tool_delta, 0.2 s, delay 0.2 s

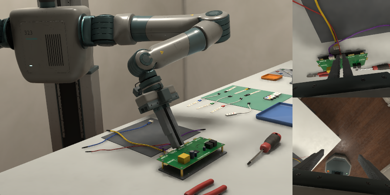R -466 181 896, 0 100 0, -99 0 16, 128. L 71 434 969, 37 86 -35, 71 -1 71, 9. Camera 473, -1 29 96, 100 4 0

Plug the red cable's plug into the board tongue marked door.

R500500500500500500500 L502500499500500500511
